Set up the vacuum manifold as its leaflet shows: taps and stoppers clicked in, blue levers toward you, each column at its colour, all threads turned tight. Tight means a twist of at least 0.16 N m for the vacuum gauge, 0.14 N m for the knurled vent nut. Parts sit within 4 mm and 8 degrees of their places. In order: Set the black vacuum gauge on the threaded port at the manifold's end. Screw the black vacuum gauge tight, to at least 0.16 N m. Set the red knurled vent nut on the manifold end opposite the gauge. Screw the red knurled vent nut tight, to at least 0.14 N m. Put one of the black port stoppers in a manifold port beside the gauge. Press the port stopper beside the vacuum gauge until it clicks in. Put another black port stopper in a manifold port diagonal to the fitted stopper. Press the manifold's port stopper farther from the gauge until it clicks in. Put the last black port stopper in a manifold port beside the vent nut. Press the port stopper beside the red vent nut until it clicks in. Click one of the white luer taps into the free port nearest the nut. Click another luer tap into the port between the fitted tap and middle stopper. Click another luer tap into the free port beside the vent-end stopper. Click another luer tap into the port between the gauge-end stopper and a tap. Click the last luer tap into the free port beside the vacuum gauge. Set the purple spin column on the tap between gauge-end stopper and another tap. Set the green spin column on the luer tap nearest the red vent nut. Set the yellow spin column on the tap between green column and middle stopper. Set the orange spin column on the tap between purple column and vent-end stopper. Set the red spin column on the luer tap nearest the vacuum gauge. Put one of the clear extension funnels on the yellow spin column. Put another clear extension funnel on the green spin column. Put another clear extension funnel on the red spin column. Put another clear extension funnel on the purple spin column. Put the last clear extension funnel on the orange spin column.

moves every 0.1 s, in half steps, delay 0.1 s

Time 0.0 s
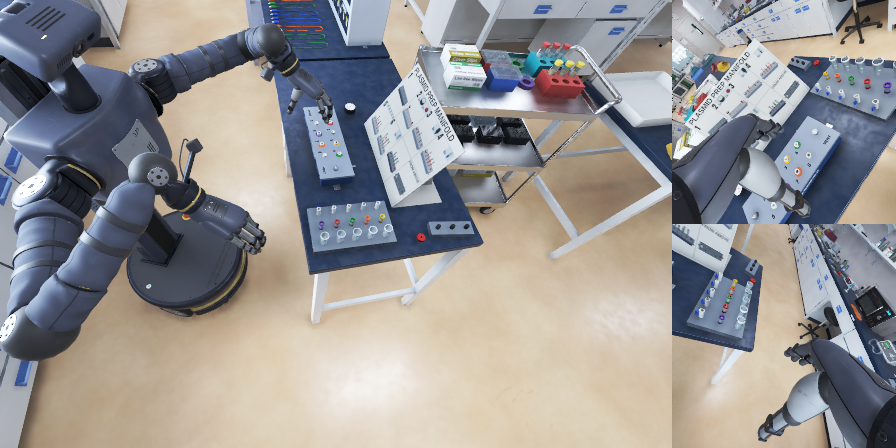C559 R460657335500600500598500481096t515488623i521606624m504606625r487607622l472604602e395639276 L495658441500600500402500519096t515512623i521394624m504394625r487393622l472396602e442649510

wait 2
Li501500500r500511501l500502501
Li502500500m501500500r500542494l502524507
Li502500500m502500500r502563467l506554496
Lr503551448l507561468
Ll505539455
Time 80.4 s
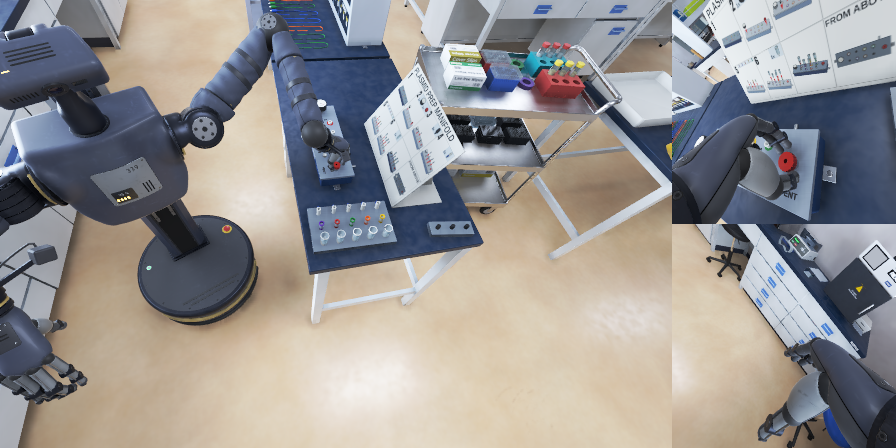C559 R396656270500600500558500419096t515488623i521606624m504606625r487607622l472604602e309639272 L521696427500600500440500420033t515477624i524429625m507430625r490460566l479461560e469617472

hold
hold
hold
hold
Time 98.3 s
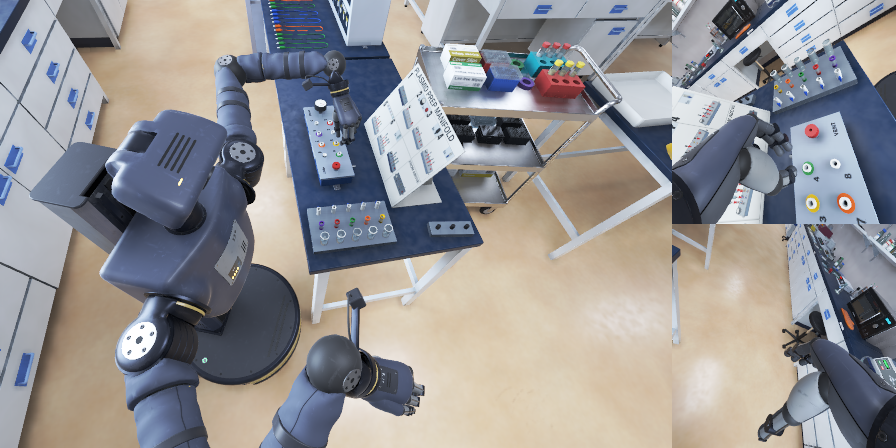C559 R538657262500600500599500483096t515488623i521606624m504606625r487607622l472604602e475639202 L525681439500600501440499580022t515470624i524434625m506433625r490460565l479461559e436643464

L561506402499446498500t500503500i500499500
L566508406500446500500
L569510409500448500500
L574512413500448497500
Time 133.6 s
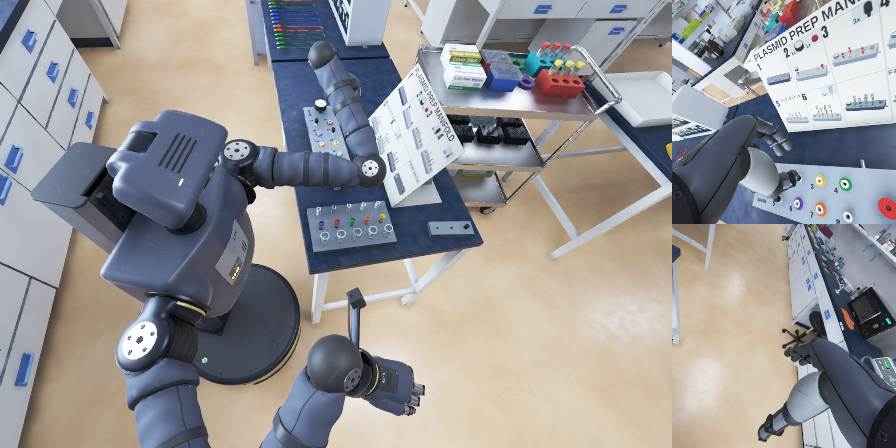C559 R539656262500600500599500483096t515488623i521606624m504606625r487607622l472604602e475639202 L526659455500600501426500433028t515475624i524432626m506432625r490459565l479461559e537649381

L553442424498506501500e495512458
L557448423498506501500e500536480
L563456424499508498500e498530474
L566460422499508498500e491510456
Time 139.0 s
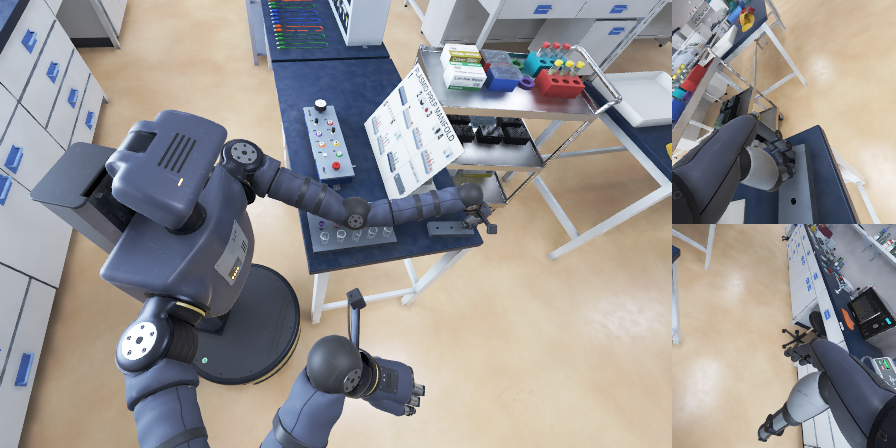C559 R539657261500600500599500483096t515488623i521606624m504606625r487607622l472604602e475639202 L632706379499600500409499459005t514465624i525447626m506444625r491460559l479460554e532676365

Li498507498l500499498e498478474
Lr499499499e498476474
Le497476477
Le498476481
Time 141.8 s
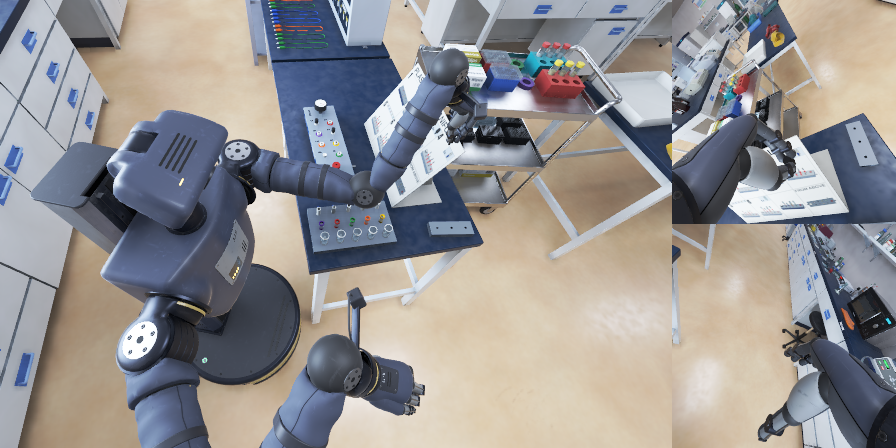C559 R539656262500600500599500483096t515488623i521606624m504606625r487607622l472604602e475640202 L588631402501600500409501459004t516464624i524446626m506444625r490457556l478458551e535650367

L399494555501520502500e481452456
L400502557500528503500t501488496e480442467
L402512556501536504500e478430481
L402518553502544503500e474418490
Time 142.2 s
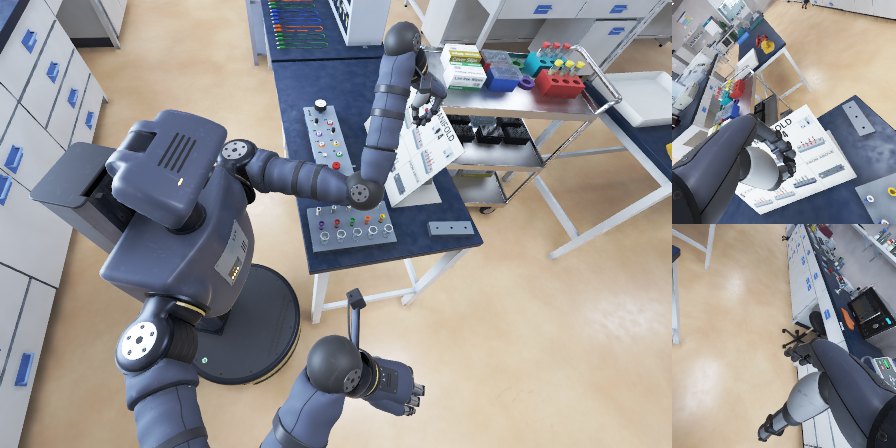C559 R539657261500600500599500483096t515488623i521606624m504606625r487607622l472604602e475639202 L567630413501600500403501476004t515464624i524446626m506444625r490457556l478458551e531639358

L402526553501550502500e471410502
L403534552501554502500e467404520
L408542551501558502500e467406536
L411548548501562502500e466410551
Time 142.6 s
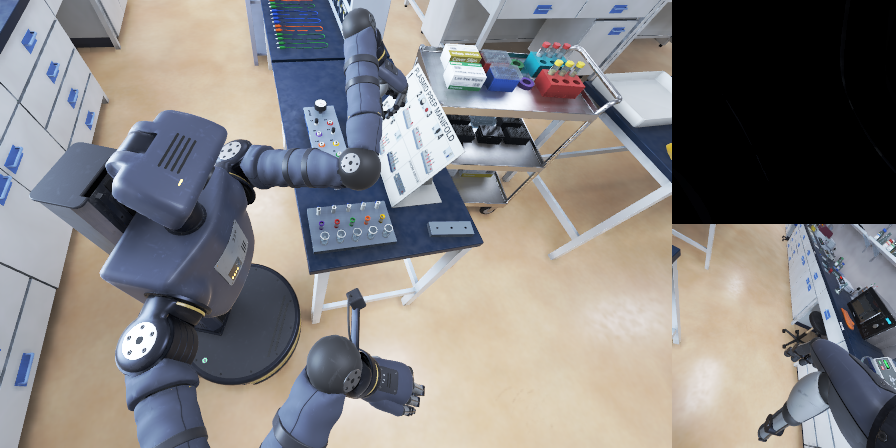C559 R538657261500600500599500483096t515488623i521606624m504606625r487607622l472604602e475639202 L546636424501600500401501513004t515464624i524446626m506444625r490457556l478458551e525621359

L414556546501564502500e470424563
L419564542501564502500e478444573
L425572540501562502500e477452576
L431578538501560502500e466448577
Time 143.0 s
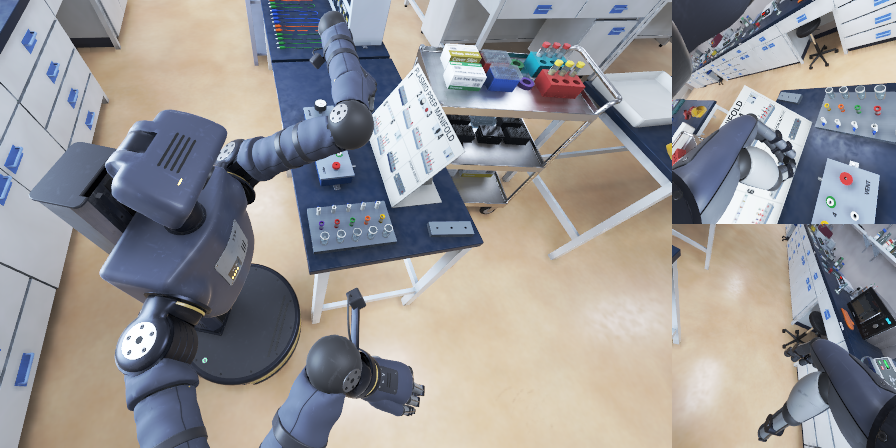C559 R538656262500600500599500483096t515488623i521606624m504606625r487607622l472604602e475639202 L528649433501600500417500556004t515464624i524446626m506444625r490457556l478458551e519604372

L438584535500554500500e456448577
L445590530502550499500e451454578
L456598524503542500500e453464579
L466602518503534500500e470484576
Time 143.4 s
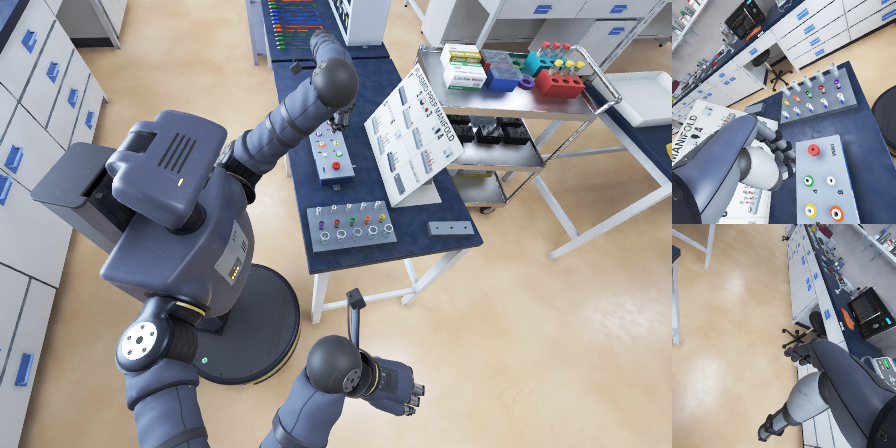C559 R538657262500600500599500483096t515488623i521606624m504606625r487607622l472604602e475639202 L515668440501600500445501583004t515464624i524446626m506444625r490457556l478458551e510594389

L477594513501524502500e496510561
L486582508501514502500e514524545
L494558502e509516531
L497534500500502500500e499504521
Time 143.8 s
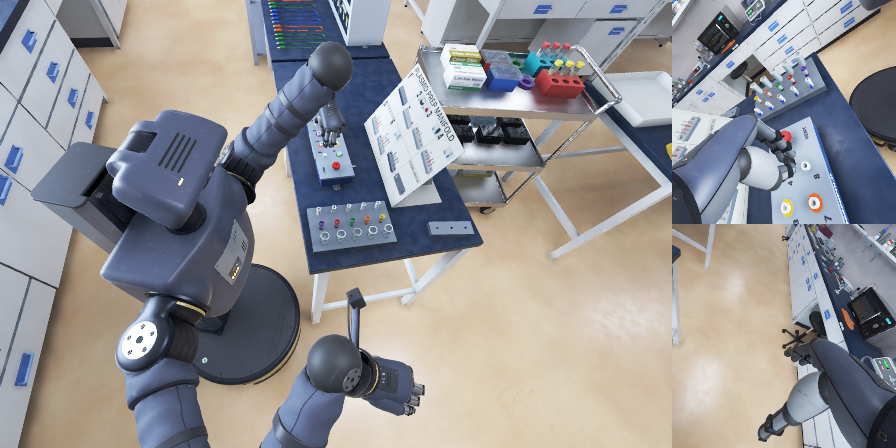C559 R539657262500600500599500483096t515488623i521606624m504606625r487607622l472604602e475639202 L510688442500600500458500591004t515464624i524446626m506444625r490457556l478458551e508595404

L497516500e496500511
Lt500488496
hold
hold
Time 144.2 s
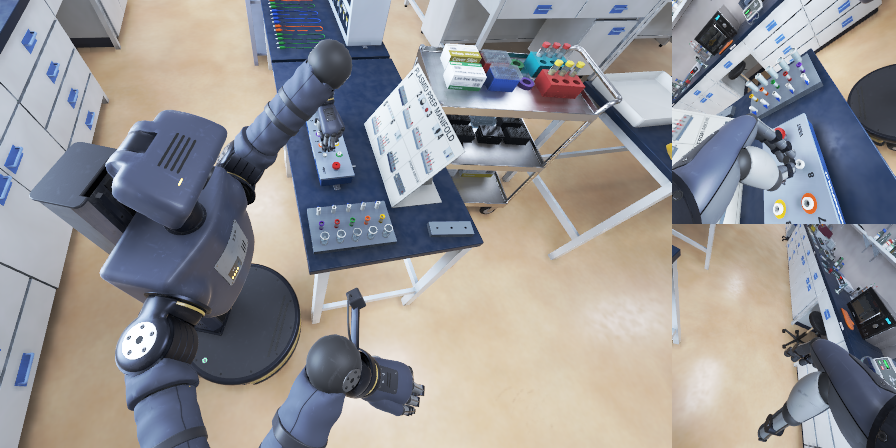C559 R538657262500600500599500483096t515488623i521606624m504606625r487607622l472604602e475639202 L510690442500600500459500591004t515464624i524446626m506444625r490457556l478458551e507595406

hold
L499508498e496496505
L498516497e491494512
L499518498e487494515
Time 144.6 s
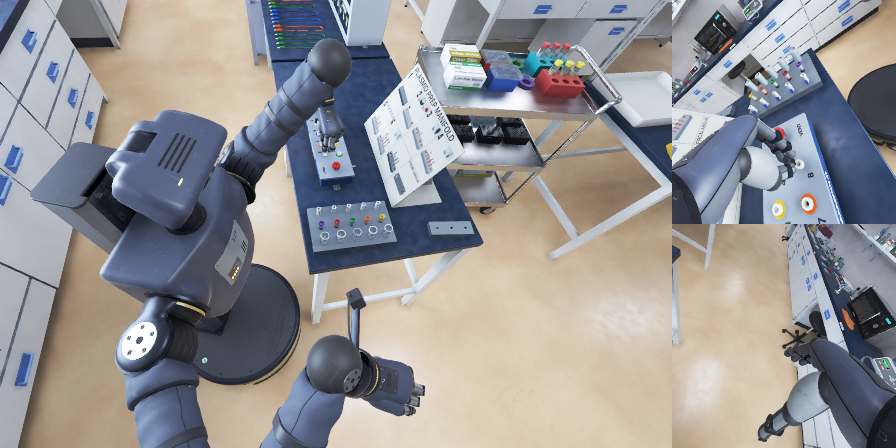C559 R539656261500600500599500483096t515488623i521606624m504606625r487607622l472604602e475639202 L510691442500600500459500591004t515464624i524446626m506443625r490457556l478458551e507595406

L500516500e488496514
L503516500e494500512
L503516500i499507498e500504510
L501512502e502504506
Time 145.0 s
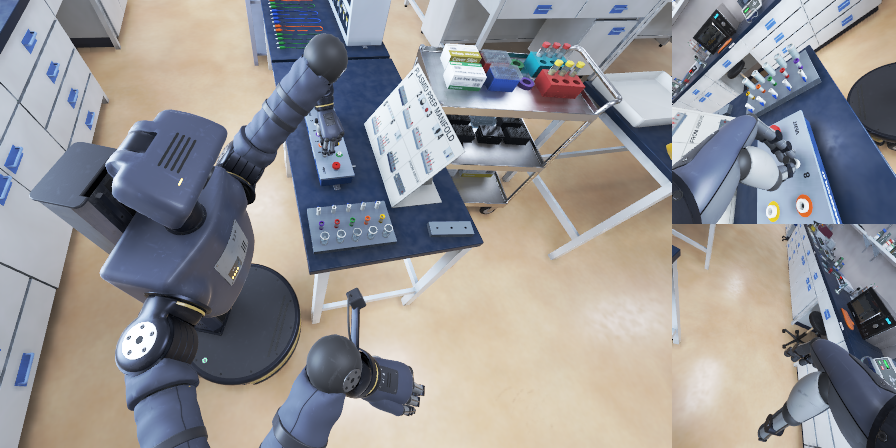C559 R538657261500600500599500483096t515488623i521606624m504606625r487607622l472604602e475639202 L510695442500600500459500591004t515464624i524446626m506444625r490457556l478458551e505594410

Le501502502
hold
hold
L502500499t500494498i499503499m500503499
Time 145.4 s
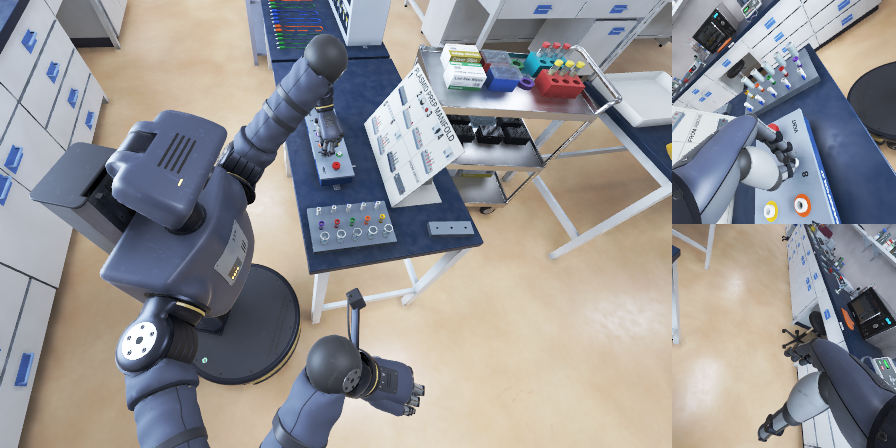C559 R538657261500600500599500483096t515488623i521606624m504606625r487607622l472604602e475639202 L510696442500600500459500591004t515464624i525447626m507443625r490457556l478458551e505595410

L502498499t501500500i499500500m500501500
Lt500501500i500498500m500498500
L501498502t500502500i500497500m500497500
L501488502t500503500i500496500m500496500
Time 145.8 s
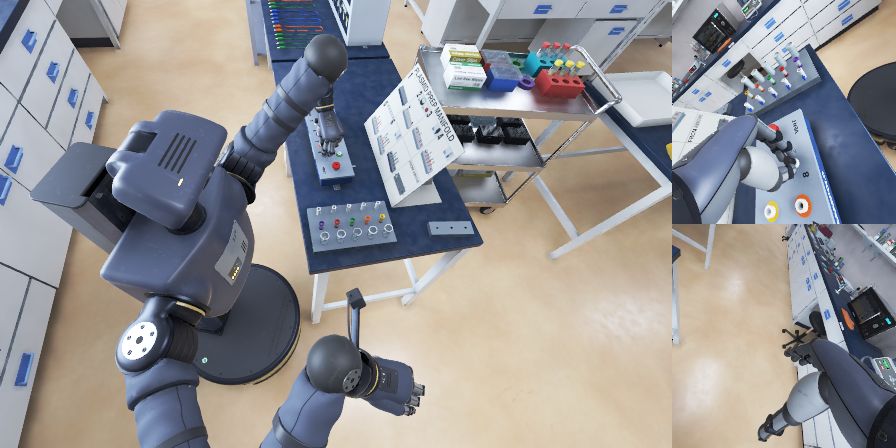C559 R538657262500600500599500483096t515488623i521606624m504606625r487607622l472604602e475639202 L510696442500600500459500591008t515466624i525446626m507442625r490457556l478458551e505595410

L500476500t500508500i500489500m500492500r500501502l500501501
L498472501t500508500i499487499r500502504l500502505
L497476502t500504500i499491499r500501503l500501504
L497486502i499497499r500501506l500501503
